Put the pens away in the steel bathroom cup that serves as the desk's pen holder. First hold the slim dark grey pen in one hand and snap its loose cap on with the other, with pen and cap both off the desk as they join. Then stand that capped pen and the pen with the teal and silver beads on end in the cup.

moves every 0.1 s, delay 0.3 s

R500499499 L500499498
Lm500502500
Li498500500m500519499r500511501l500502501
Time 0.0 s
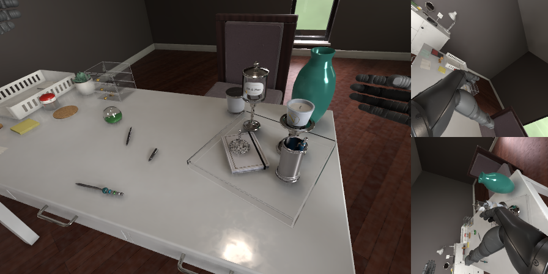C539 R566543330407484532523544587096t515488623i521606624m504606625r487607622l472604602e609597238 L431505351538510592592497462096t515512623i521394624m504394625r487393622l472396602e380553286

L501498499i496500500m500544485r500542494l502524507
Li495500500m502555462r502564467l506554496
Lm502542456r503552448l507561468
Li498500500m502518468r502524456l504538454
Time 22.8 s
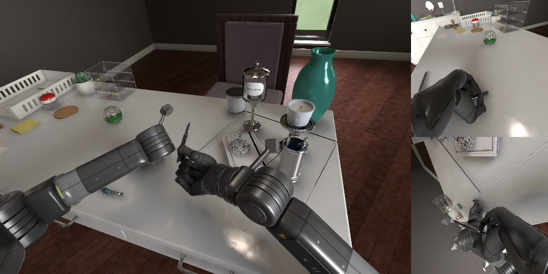C540 R479582338417470548488592537000t519536606i519554607m506545563r490543556l478542551e571609257 L451619375516588544594500466000t518465606i518444608m507456566r490460559l479460554e404586300

R506504497503491487500 L500484494505516502500m500500502r499499501l500500501e478487490
R506504497503491487500 L501487493506517502500
R506503497502491487500 L502488492506518502500i500504497
R506503497502491487500 L503489490506518503500i500504498m500500501r500500501
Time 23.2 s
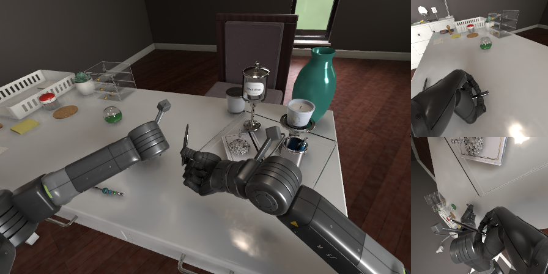C539 R481584336409482538499592539000t519536606i519554607m506545563r490543556l478542551e578601261 L451613374520587545589504454001t518466606i519444608m507455564r490458557l479459552e398582297

R506504497502491487500 L502490489506518503500
R506503497502492487500 L502491488506518502500
R506503497503492487500 L502491488505518502500
R505504496503491487500 L503492488505518502500
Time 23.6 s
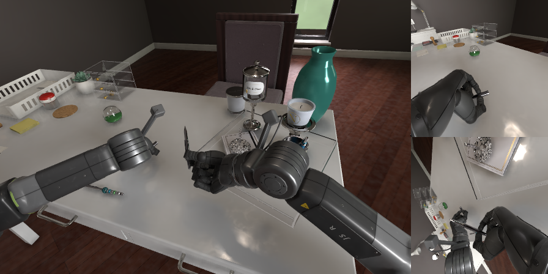C540 R483587335403501524512589543000t519536606i519554607m506545563r490543556l478542551e581593264 L453608370530583546571513431001t518466606i518444608m507456566r490458559l478459553e388577290

R505503497502491487500 L503492489506517502500
R505503497502491487500t500505498 L503492489506517503500
R505503497502491487500 L503493488506518503500
R505503497502491487500 L503493488506518502500
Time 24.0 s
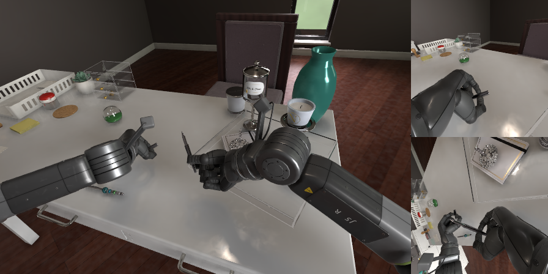C540 R485589333403519512523585548000t519536606i519554607m506545563r490543556l478542551e583586267 L454605366539581544551521417001t518466606i518444608m507456566r490458559l478459553e380571283

R505504496503492487500 L503493487505518502500
R504504496503492487500 L503493488505518502500t501499500i501504497
R504503497503491487500 L504494488506518502500
R504503497502491487500 L504493488506518502500t500499500
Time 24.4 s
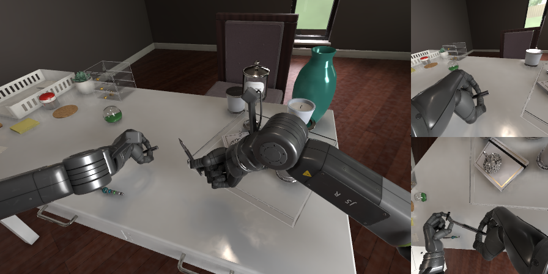C540 R487592332406535502530579554000t518536606i519554607m506545563r490543556l478542551e583580270 L455602362546579541531529409001t518466606i518444608m507456566r490458559l478459553e374563275

R504504497502491487500 L504493488506518503500
R504504497502491486500 L504493488506517503500t500498499
R503504497503492487500 L505494488505517502500
R502505497503492487500 L505494489505518502500
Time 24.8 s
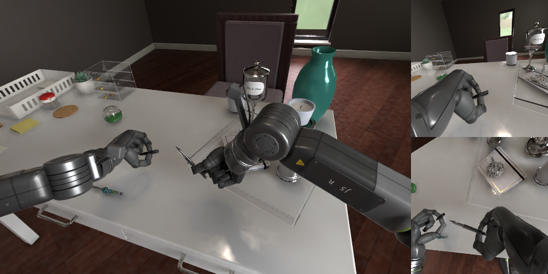C540 R489594331415552492537570560000t518536606i519554607m506545563r490543556l478542551e581573273 L457600357552578534505537407001t518466606i519444608m507456566r490458559l478459553e371556270

R501504498502492487500 L506495490505518502500
R499502499501494490500 L505496492504513502500
R498500500501496494500 L504497494503508501500
R498500499501497496500 L503498496502505500500
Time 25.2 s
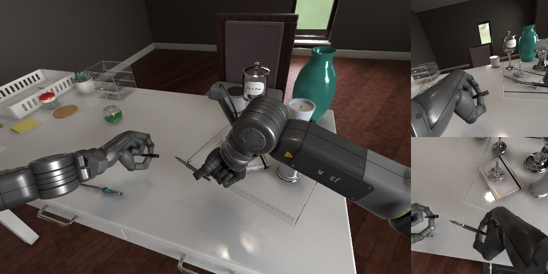C540 R490597330428567484542560568000t518536606i519554607m506545563r490543556l478542551e577568276 L459598352557578526480544412001t518466606i519444608m507456566r490458559l478459553e370553267

R499499500501497497500 L502499496501505501500
R499499500501498497500 L501499495501505501500
R498499500501498496500 L502498495501506501500e502489503
R497499500501497496500 L503497498502505501500e503483507
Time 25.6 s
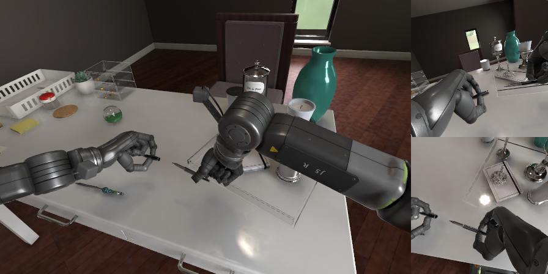C540 R490598330436574481543555571000t518536606i519554607m506545563r490543556l478542551e575565277 L461598350559578522469547417001t518466606i519444608m507456566r490458559l478459553e370552267

R497499500501496495500 L503497498503506501500
R497500500501496495500e490489504 L507499496503508501500
R498497501501498497500 L508498496
hold
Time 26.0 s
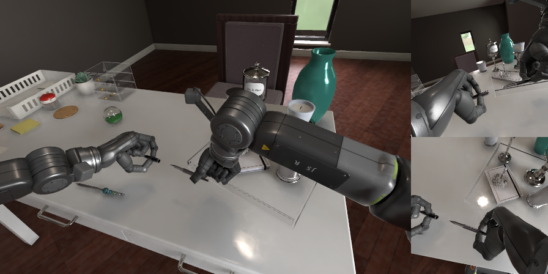C539 R489599331440578479543553573000t518536606i519554607m506545563r490543556l478542551e572563278 L461598349559578520463548420001t518466606i519444608m507456566r490458559l478459553e372546270

hold
hold
L501499498
hold
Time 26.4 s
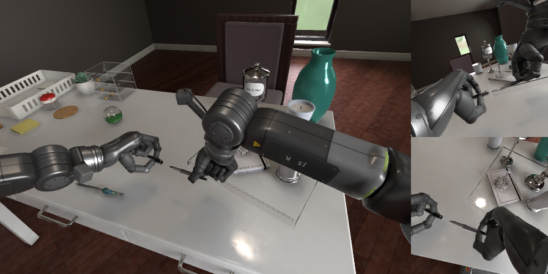C539 R489599331444580478543550575000t518536606i519554607m506545563r490543556l478542551e570561279 L463598349560578518458549424001t518466606i519444608m507456566r490458559l478459553e374541272

L498501495500499501500e496506494
Re498500501 L497502492499497502500e492519488
Re498499501 L503500494501495502500e492531489
Re499500500 L509498496502495501500e495529495
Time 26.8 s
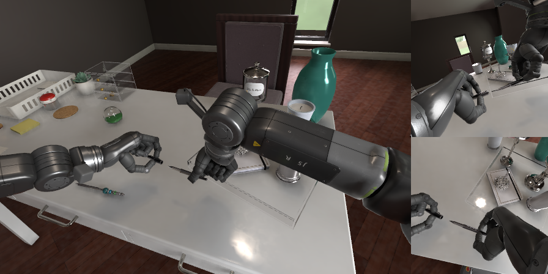C539 R488599331444580478543550575000t518536606i519554607m506545563r490543556l478542551e570561279 L463598348560578518458549424001t518466606i519444608m507456566r490458559l478459553e373542271

Re499501500 L511498496502495501500e498520499
L511498495502497501500
L510498494
L511498493
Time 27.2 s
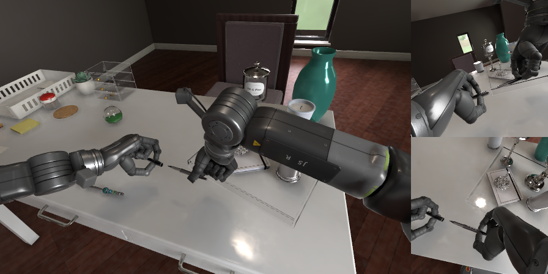C539 R488599331444580478543550575000t518536606i519554607m506545563r490543556l478542551e570561279 L465598346557579523462549421001t518466606i519444608m507456566r490458559l478459553e371553268

L512498492
L512499492
L511499493
L508499495
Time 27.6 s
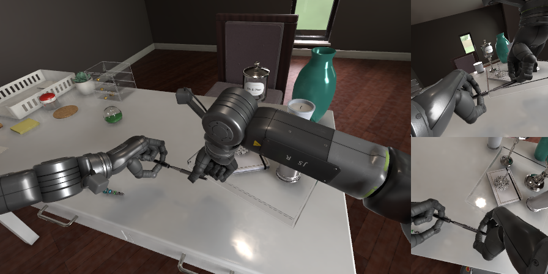C539 R488599331444580478543550575000t518536606i519554607m506545563r490543556l478542551e570561279 L469598344556579524463550422001t518466606i519444608m507456566r490458559l478459553e371556269

hold
hold
L500498499
hold
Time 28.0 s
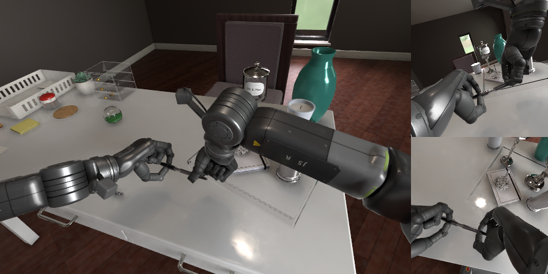C539 R488599331444580478543550575000t518536606i519554607m506545563r490543556l478542551e570561279 L472598342556579524463550422001t518466606i519444608m507456566r490458559l478459553e371558270

Rt501506498i501494497 Lm500500501l501500501
Rt501512494i502488493m500500501r500500501l500499501 Lt500495499i501507496
Rt502520488i504481486 L501499498t500491496i502510493m500500499l501500500
Rt503522486i505479484l500500501 L502499498t501490495i503511492m500499498r500499498l500500498
Rt503523486m500500499 L503499498t501489495i503512492m500500497
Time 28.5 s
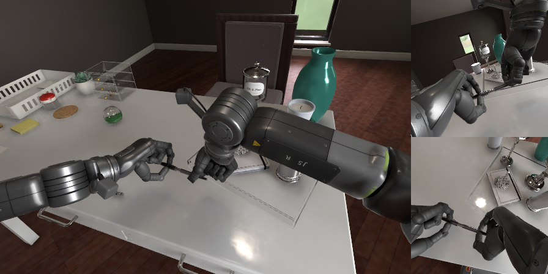C539 R488599331444580478543550575000t518536606i520554607m506545564r490543556l478541551e570561279 L472598343556579524463550422000t518466606i519444608m507456567r490458559l479459554e371558270

Rr499500499l500501500 L503499498m500499498r500499497
Rl500500499 Lm500500498l500499499
Rt504522485 L503499497l500499499
Lt501487494i503515490m500500499
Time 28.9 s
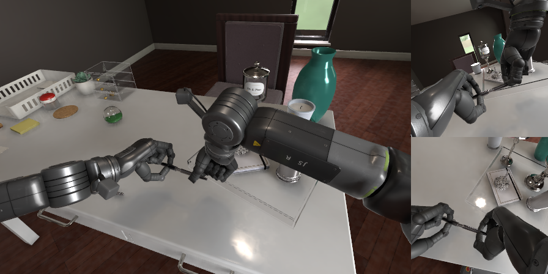C539 R489599331444580478543550575000t517537606i519554607m506545563r490543557l478542552e570561278 L473598342556579524463550422000t518465606i519444608m507455564r490457557l478459552e372559270

L503498497t502485492i504517488
L503498498t501486494i503515490
L503499498t502485492i504517488
L504499497t502482490i504519485
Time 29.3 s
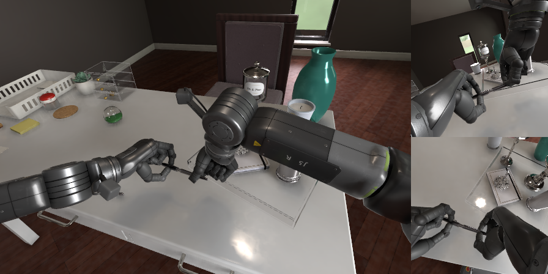C539 R489599331444580478543550575000t517537606i519554607m506545563r489543556l478542551e570561278 L473598342556579524463550422000t518465606i519445608m507455563r490457556l478458551e372559270

L505499496t502480488i505521483
L506498496t502479488i505521482
L508498495t502481489i505521483
L508498495t503479487i506522481
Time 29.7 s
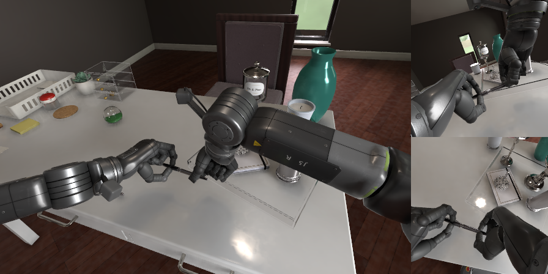C539 R489599331444580478543550575000t517537606i519554607m506545563r489543556l478542551e570561278 L474598341556579524463550422000t518464606i519445608m507455563r490457556l478458551e372560271

L509498494t503478487
L510498493
L512498492i506523480
L512498492
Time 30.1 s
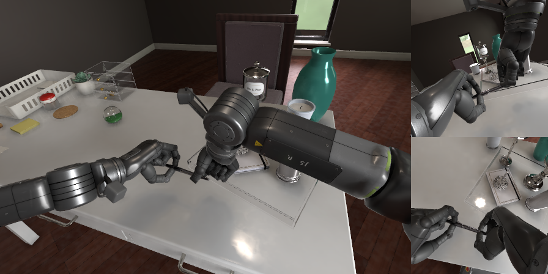C539 R489599331444580479544550575000t516537605i519554607m506545563r489543556l478542551e571561278 L476598341555580524463550421000t518464606i519444609m507455563r490457556l478458551e372562272

L510499492
Lt503478485i505522482
L507499494
hold
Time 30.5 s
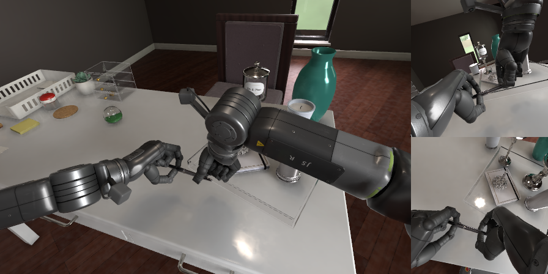C540 R490599331444580479544550574000t514538605i519554608m506545563r489543556l478542551e571561278 L478598340555580525463550421000t516464606i518444609m507455563r490457556l478458551e373564272

hold
L505499496
L502499497
L499499498
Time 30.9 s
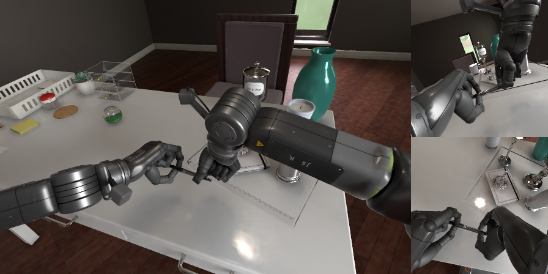C539 R490599331444580479544550574000t514538605i519554608m506545563r489543556l478542551e571561278 L478598340555580525464550421000t515463605i518444609m507455563r490457556l478458551e373564272

L497498500
L496499501
L496499501
L497499501t505479486
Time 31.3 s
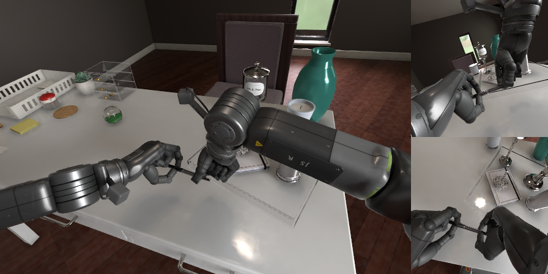C539 R489599331444580479543550575000t515538605i519554608m506545563r489543556l478542551e571561278 L477598340556579524463550421000t516463605i519444609m507455563r490457556l478458551e373563272

Lt504483490i504519486m500499499r500499499l500500499
Lt503487493i503516489m500499498r500499498l500499498
Lt503489494i503514491l500499499
Lm500501500r500500499
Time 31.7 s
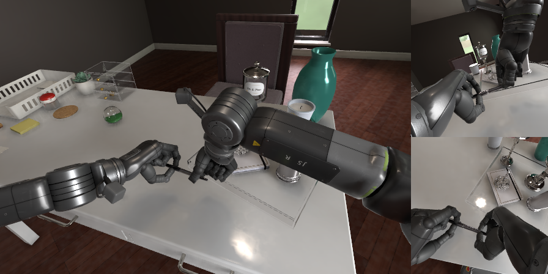C539 R488599331444580478543550575000t516537605i519554608m506545563r489543556l478542551e570561279 L476598341556579524463550422000t517463606i519444609m507455563r490457556l478458551e372561271

Lt501494497i501506496m500500501r500500501l500501501
Lt499500500i500499500
Lt499501500
Lt500502500i500498500
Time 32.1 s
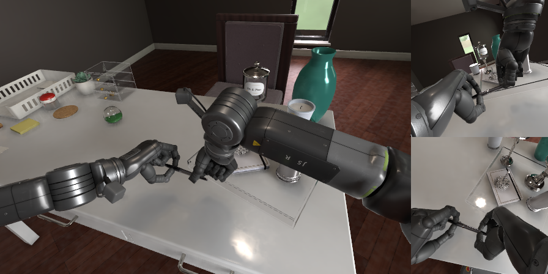C539 R488599331444580478543550575000t516537605i519554608m506545563r489543556l478542551e570561279 L476598341556579524463550422000t517464606i518445609m507455562r490456555l477457550e372561271

L500499499t500502500i500498500
Lt500504501i500496500
Lt500508501i499492499m500501505r500502503l501501504
Rt504522485 Lm500501506r500504504l501501503
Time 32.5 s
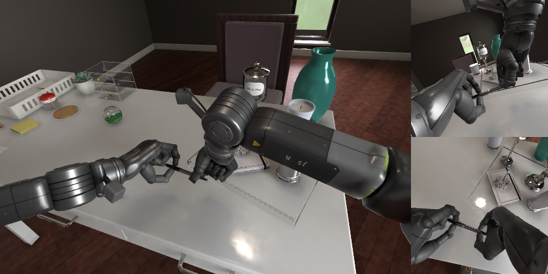C539 R488599331444580478543550575000t516537605i519554608m506545563r489543556l478542551e570561279 L475598341556579524463550422003t517466606i518442609m507454562r490456556l477458551e372561271

Lt500502500i499496499m500502508r500502504l501502506
Lm500501507r500502504l500500503
L497494496500499501500t500501500i500497500r500500506l500500503
L492487492499499503500
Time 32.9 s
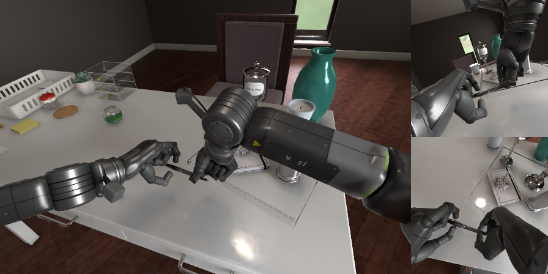C539 R488599331444580478543550575000t514538605i519554608m506545563r489543556l478542551e570561279 L475598341556579524463550422012t517473607i517435608m507456569r490459560l478460555e372561271

L485485491499497508500m500500502l500500502
L478487492499495513500r500500502
R501498499500500499500 L473493494498494517500r500500501l501500501e496473487
R502497499500499498500e499492501 L471498496497494519500l501501502
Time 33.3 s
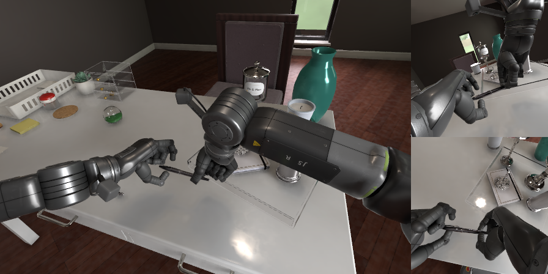C540 R488599331444580478543550575000t513538605i519553608m506545563r489543556l478542551e570561278 L472595339551582524462547420015t517474607i517432608m507456573r490460565l478460557e371554269

R506493501501497495500e498481502 L472503498497494518500l501501501
R512488503502494490500e495470502 L472505499497494518500
R515482504502492486500e491462501 L472505500498494519500
R517481504502491484500e488466500 L472506500498494519500
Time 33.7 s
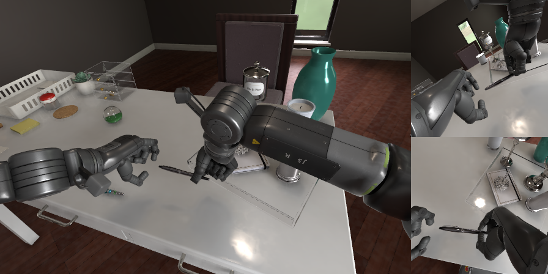C540 R489598331447582478543549576000t513538606i519553608m506545563r489543556l478542551e570557279 L459594338527593525459534415015t517474607i517432608m507456574r490460566l479461559e370544264

R518481505502491483500 L473508500498493519500
R518480505502491483500 L473509501498493519500
R517481504501491483500 L475512501497494518500
R518481505502491483500 L476514501498494518500
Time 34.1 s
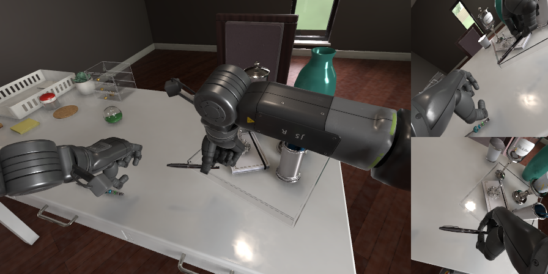C539 R498591334473593475543535583000t513538606i519553608m506545563r489543556l478542551e567544279 L444599338495597522461519410015t517474607i517432608m507456574r490460566l479461559e370543265

R518481504502490483500 L478518501498493519500
R518481504502490483500 L481522500498493519500
R517481504502491483500 L485522500498495515500
R518482504502491483500e490491499 L489521500499497510500
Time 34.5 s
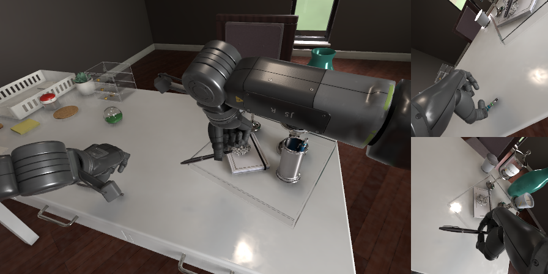C539 R507583336500597475538523590000t513538606i519553608m506545563r489543556l478542551e562535278 L433606339468593517466506406015t517474607i517432608m507456574r490460566l479461559e371552269

R518482504502491483500 L494513500500498506500
R519483504502491483500 L498505499
R518482504502490483500
R518483503502490483500
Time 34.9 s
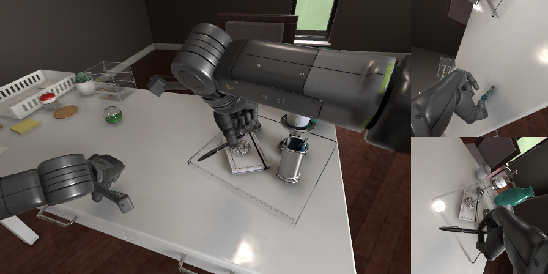C540 R514577338524595478531514594000t512538606i519553608m506545563r489543556l478542551e559530277 L428613339456589514469500405015t517474607i517432608m507456574r490460566l479461559e373563271

R518483503502491483500
R519483504502491483500t508522484e502495498 L501499499
R519484504502490483500e503499500
R520485503502491483500e506499499
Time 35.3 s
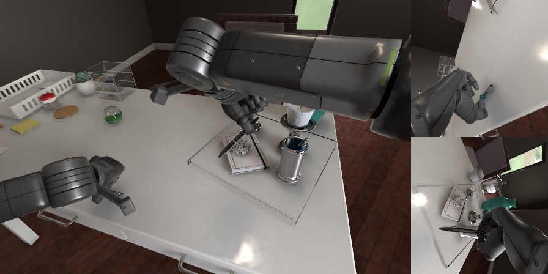C539 R523569341552585487519504598000t512538606i519553608m506545563r489543556l478542551e558524275 L428613339455588514470500405015t517474607i517432608m507456574r490460566l479461559e373564272

R520486503502491483500e508498498
R520486504502491483500e510501499
R522488504502490483500e513501499
R523490504502490483500e514496496
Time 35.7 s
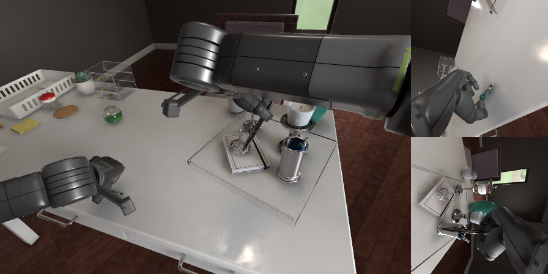C540 R531563343570572496507499600000t513538605i519553608m506545563r489543556l478542551e561524274 L428613339455588514470500405015t517474607i517432608m507456574r490460566l479461559e373564272

R524494504502491484500e511490494
R525498504502491484500
R524502504501493487500
R521503504501495491500
